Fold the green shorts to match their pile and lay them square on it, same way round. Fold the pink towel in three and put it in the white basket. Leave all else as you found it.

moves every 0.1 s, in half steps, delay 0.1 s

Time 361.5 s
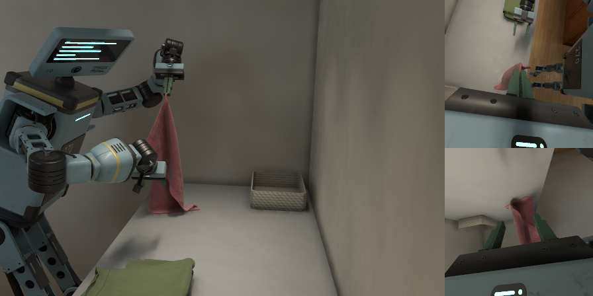C512 R445628692506564576400500507060e386594597 L450558762495578438400500507003e422566845

hold
hold
hold
hold
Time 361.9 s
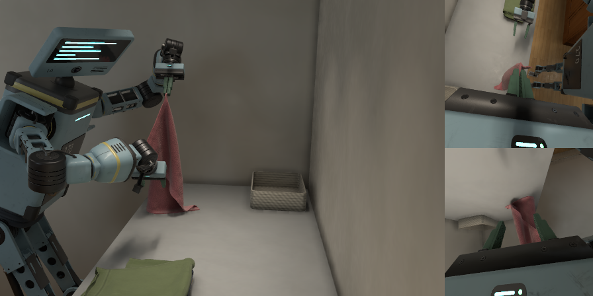C512 R445628692506564576400500507060e386594597 L450558762495578438400500507003e422566845

hold
hold
hold
hold
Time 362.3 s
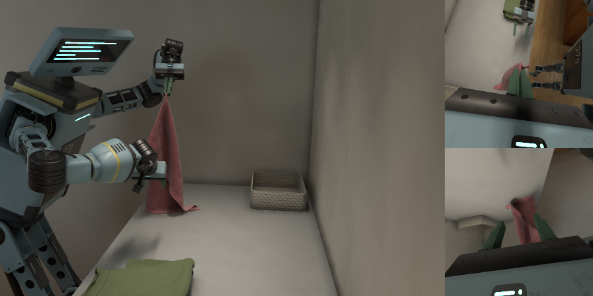C512 R445628692506564576400500507060e386594597 L450558762495578438400500507003e422566845

hold
hold
hold
hold
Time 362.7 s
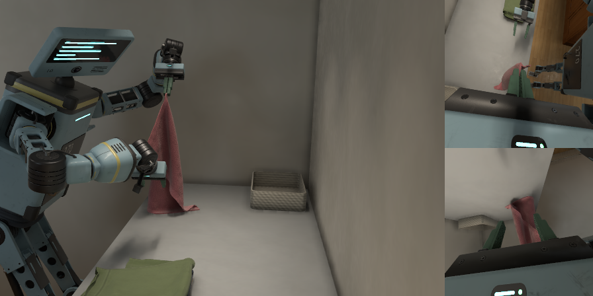C512 R445628692506564576400500507060e386594597 L450558762495578438400500507003e422566845

hold
hold
hold
hold
hold
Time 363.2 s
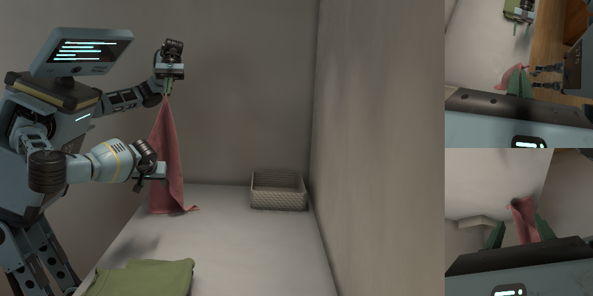C512 R445628692506564576400500507060e386594597 L450558762495578438400500507003e422566845

hold
hold
hold
hold
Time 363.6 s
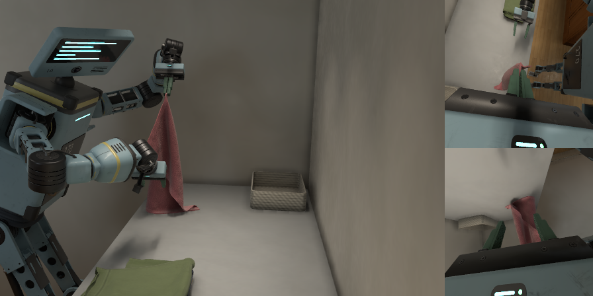C512 R445628692506564576400500507060e386594597 L450558762495578438400500507003e422566845

R502494509504506499500 L513500499501496498500
R504486516507512498500 L525500500501492498500
R506484518507514498500e497492495 L529500500500490500500
R505484520509514498500e499490496 L529498500500490500500
R505482520509516496500e497496497 L531498500500490500500
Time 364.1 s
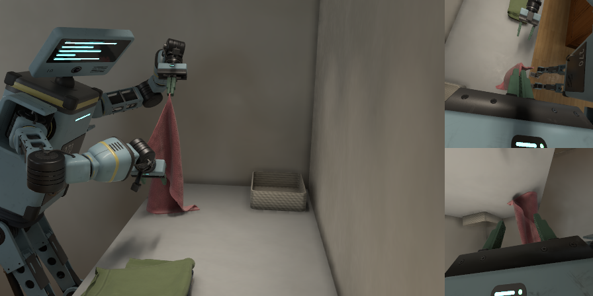C512 R446626695513561578401501516060e385593597 L455559762499579438400500501003e423566843

R507482519509516496500e496498499 L531498502500490500500
R505484520507514498500 L531500500500490500500
R505484520507514498500 L529500500501490498500
R505484520509514496500 L531500500501488498500
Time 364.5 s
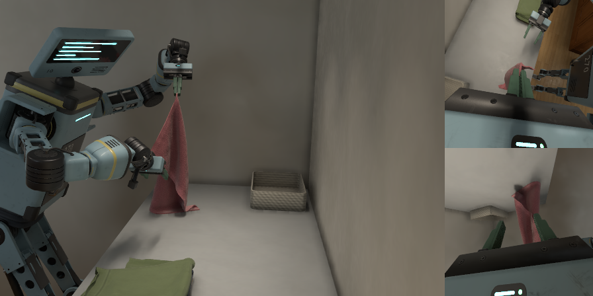C512 R447622700523556580404502526060e385592597 L461558762503579439400500494003e424564842

R507482519509516496500 L531498500500488500500
R506484518507516498500 L531500500500488500500
R505482520507514498500 L529500500500490500500
R507484520509514496500 L529500500498490499500
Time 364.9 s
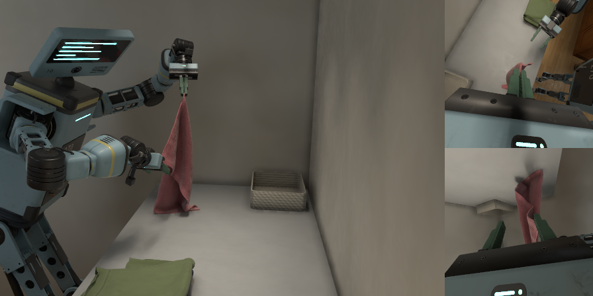C512 R448618704533550580407502538060e386592597 L468558762509579439401500486003e425564840

R507484520509514496500 L531500500500488500500
R506484518507514498500 L531500502500488500500
R506482518507514498500 L531498502501488498500
R505482520509516496500 L531498500501490498500
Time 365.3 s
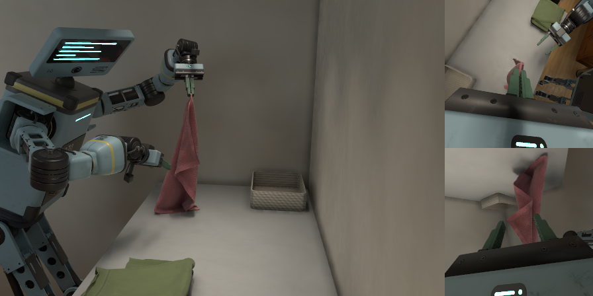C512 R450615708543545578412502547060e388594598 L474558762513579440402500478003e426563838

R505482520509516496500e512516509 L531498500500490500500
R506484518509516498500e513516512 L529500500500488500500e502490492
R506484518507514498500 L529500500498488499500e502490494
R505488512505508497500 L518498501
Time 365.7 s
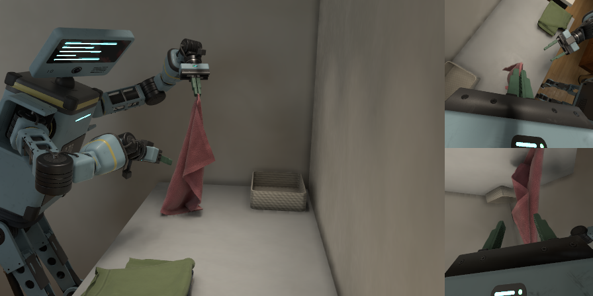C512 R451611712552539576418500557060e391598601 L481558762518579441404500471003e427561836

L506502502500498500500
hold
hold
hold
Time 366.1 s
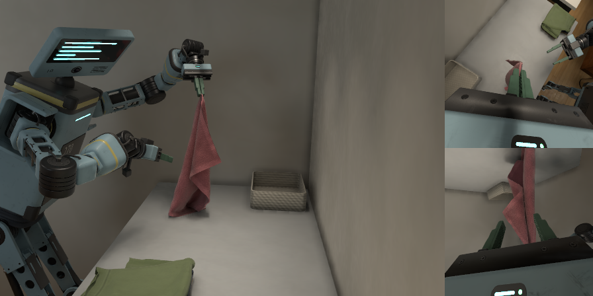C512 R451610713554537575419500559060e391598602 L483558762519579441405500469003e427561836

L500498500
hold
hold
hold
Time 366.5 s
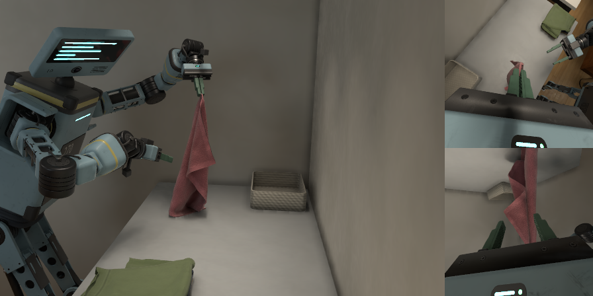C512 R451610713554537575419500558060e391598602 L482558762519579441405500469003e427561836

hold
hold
hold
hold
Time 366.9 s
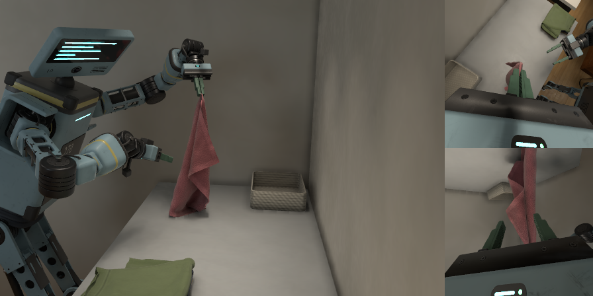C512 R451610713554537575419500558060e391598602 L482558762519579441405500469003e427561836

hold
hold
hold
hold
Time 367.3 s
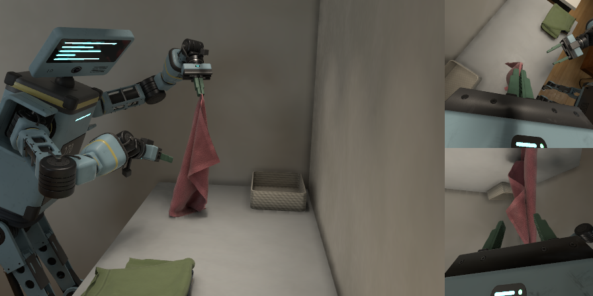C512 R451610713554537575419500558060e391598602 L482558762519579441405500469003e427561836

hold
hold
hold
hold
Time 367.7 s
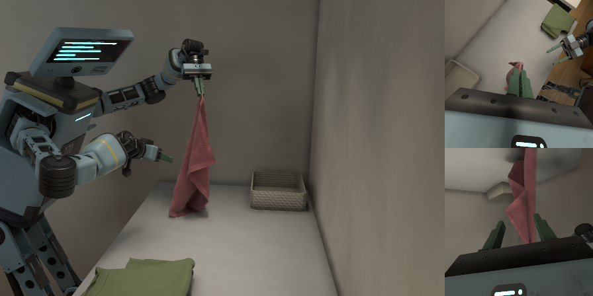C512 R451610713554537575419500558060e391598602 L482558762519579441405500469003e427561836

hold
hold
hold
hold
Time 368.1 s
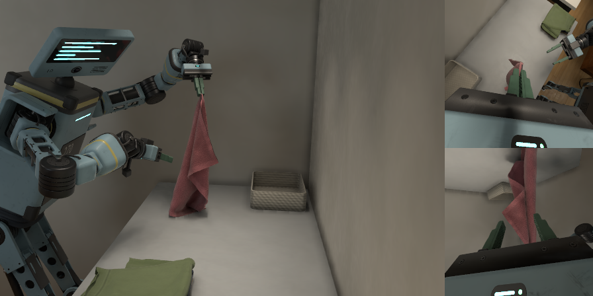C512 R451610713554537575419500558060e391598602 L482558762519579441405500469003e427561836

hold
hold
hold
hold
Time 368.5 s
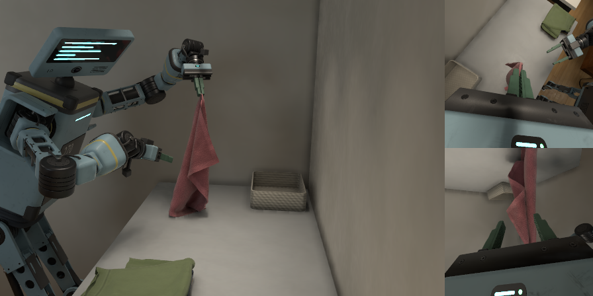C512 R451610713554537575419500558060e391598602 L482558762519579441405500469003e427561836

hold
hold
hold
hold
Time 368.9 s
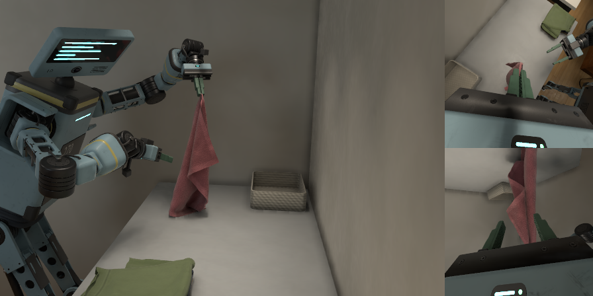C512 R451610713554537575419500558060e391598602 L482558762519579441405500469003e427561836

hold
hold
hold
hold
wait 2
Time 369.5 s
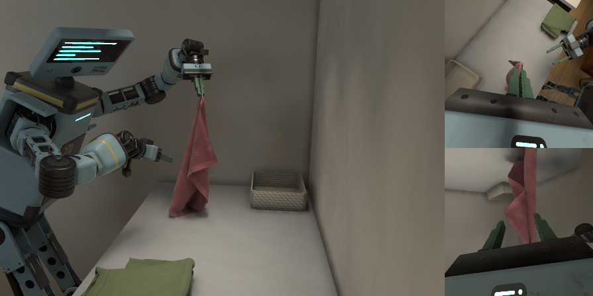C512 R451610713554537575419500558060e391598602 L482558762519579441405500469003e427561836

hold
hold
hold
hold
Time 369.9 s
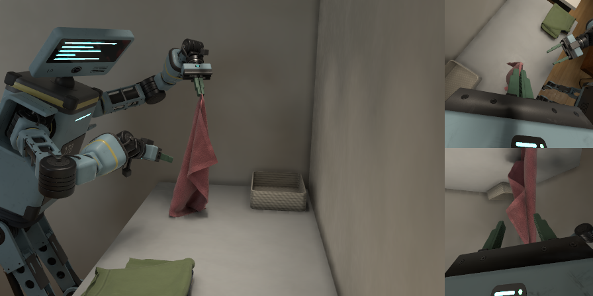C512 R451610713554537575419500558060e391598602 L482558762519579441405500469003e427561836

hold
hold
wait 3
R504502499500494500500 L496500501500510500500
R509502496500488500500 L492500500500518500500
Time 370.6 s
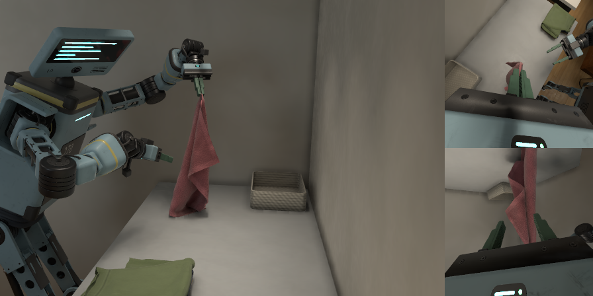C512 R451610713554537575419500558060e391598601 L482558762519579441405500470003e427561835

R512500493500486500500 L491500502502522499500
R514500493500486500500 L491500502502524499500
R514500495500486500500 L489500501502524501500
R514500495500486500500 L489500501502524501500
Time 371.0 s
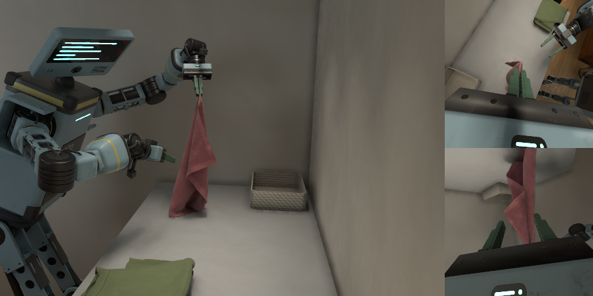C512 R454610712546537581413500550060e392593600 L480558762509579440401501486003e428561833

R514500495500486500500 L489500501500524500500
R514500493500486500500e508484502 L489500501501524498500
R512500495500486500500e508492502 L491500502502524499500
R512498495500486500500e507502504 L491498502502524501500
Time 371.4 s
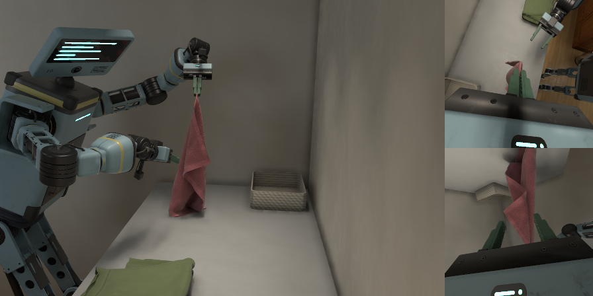C512 R457611711538537585409500540060e393590601 L478558763499580440400501504003e430561830

R512500495500486500500e509510506 L489498501502524501500
R512500495500486500500 L489498501502524499500
R511502497500486500500 L489502501502524501500e498486491
R514498495500486500500 L489498501500524500500e495478495
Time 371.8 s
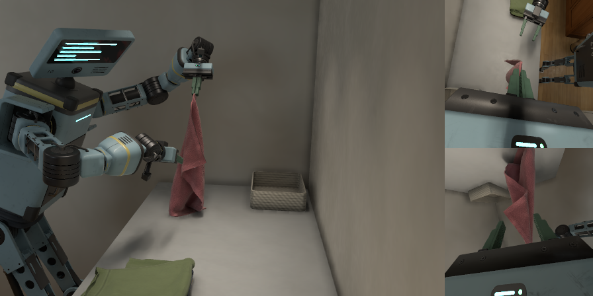C512 R460611710529538588405500531060e395593602 L476558763488581442402501522003e431559827

R514500495500486500500 L491498504500524500500e496480493
R512502495500486500500 L491502502502524501500e499482487
R512502495500486500500 L491500502502524499500e499480487
R512500495500486500500 L489500501502524499500e497480489
